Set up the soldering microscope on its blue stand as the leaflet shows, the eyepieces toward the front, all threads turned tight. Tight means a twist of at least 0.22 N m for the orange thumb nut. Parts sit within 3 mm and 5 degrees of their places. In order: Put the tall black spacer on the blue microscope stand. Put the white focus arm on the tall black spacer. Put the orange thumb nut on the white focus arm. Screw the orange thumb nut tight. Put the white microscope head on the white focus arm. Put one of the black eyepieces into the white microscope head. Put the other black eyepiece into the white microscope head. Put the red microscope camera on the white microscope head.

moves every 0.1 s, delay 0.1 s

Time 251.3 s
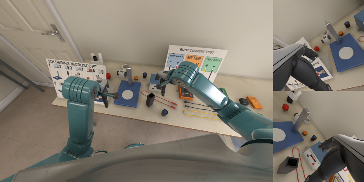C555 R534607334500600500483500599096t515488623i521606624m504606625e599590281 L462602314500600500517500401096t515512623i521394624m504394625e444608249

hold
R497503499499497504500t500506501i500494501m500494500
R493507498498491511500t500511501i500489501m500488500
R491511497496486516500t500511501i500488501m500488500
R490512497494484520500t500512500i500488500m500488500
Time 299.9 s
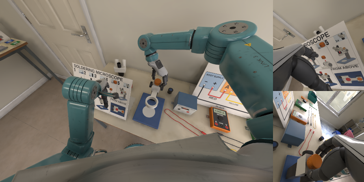C555 R532605340500600500563500423048t515515624i521578626m504578625e566537318 L462602314500600500517500401096t515512623i521394624m504394625e444608248

R500500501500506500500t500512500i500488500m500488500
R500500500500522500500t500503499i500497499m500499499
R500500499500540500500t501512497i499492498m501500499e512503499
R501500500500549500500t502523493i499486495m501496498
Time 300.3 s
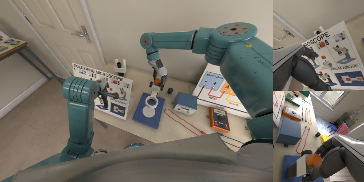C555 R532605341500600500545500411032t515522625i522570626m504569625e567538318 L462602314500600500517500401096t515512623i521394624m504394625e444608248

R500500500500551500500t503527492i499483495m501493498
R500500499500552500500m500494498
R500500499500552500500t504528491i498481494m500492497e540500489
R500500499500551501500m500492498
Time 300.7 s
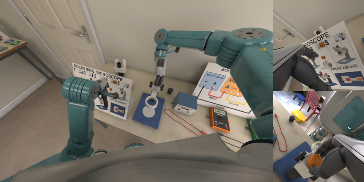C555 R532605341500600501474501404029t514524624i522569625m504568624e578540316 L462602314500600500517500401096t515512623i521394624m504394625e444608248

R500499500500551501500
R500499500500552501500e544494479
R499500500500552500500
R499500500500552500500
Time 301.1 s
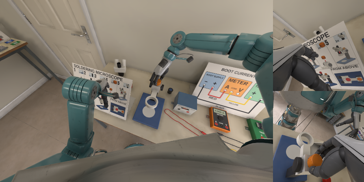C555 R532605341501600501416501447029t515524624i521569625m504568625e596539309 L462602314500600500517500401096t515512623i521394624m504394625e444608248

R500500500500550501500e532488477
R500500501500545501500
R500500501500540501500
R500499501500533501500
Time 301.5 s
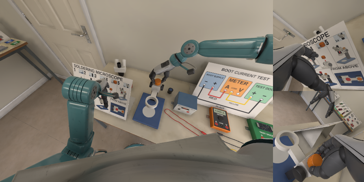C555 R532605341501600500401501511029t515524624i521569625m504568625e608533300 L462602314500600500517500401096t515512623i521394624m504394625e444608249

R499499501500520501500
hold
hold
hold
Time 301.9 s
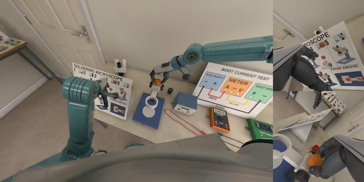C555 R532605340500600500406500535029t515524624i521569625m504568625e611529298 L462602314500600500517500401096t515512623i521394624m504394625e444608249

Rt503520494i500487496m500495498
R500499501500499500500t501506499i500496499m500498499
Rt500499500i500501500m500501500
R500499500499498500500t500499500i499501500m500502500
R500500500499497500500t500499500i499502500m500502500
R500500500500494500500t500498500i500502500m500503500
